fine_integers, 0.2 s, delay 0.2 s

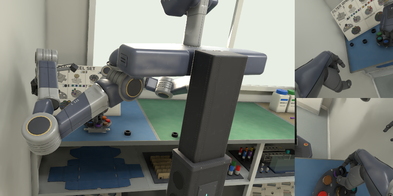R 446 172 88, -1 -1 -100, -70 72 0, 16, tips 15 25 124, 16 68 125, 7 45 63, -10 41 56, -22 41 51. L 372 421 216, 0 0 -100, -100 0 0, 26, tips 15 -18 125, 15 -75 125, 7 -43 74, -10 -40 66, -22 -39 60. Base. Camera -666 556 613, 82 -48 -32, -47 -88 11
44598,17190,8847,11773,-29028,29,1640,1514,2471,12408,1575,6764,12545,665,4459,6298,-981,4138,5648,-2182,4137,5134,37249,42112,21566,-22221,22189,85,2592,1463,-1844,12469,1513,-7524,12528,660,-4348,7380,-979,-4005,6596,-2154,-3909,5955,0,0,0

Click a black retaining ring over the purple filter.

44728,17292,8575,11792,-29078,-9,117,1620,3772,12130,1735,5396,12204,666,4437,6305,-1062,4206,5579,-2169,4199,5066,37265,41980,21621,-22214,22192,87,2590,1471,-1854,12471,1517,-7470,12507,660,-4366,7372,-981,-4003,6573,-2136,-3911,5891,-7,4,0
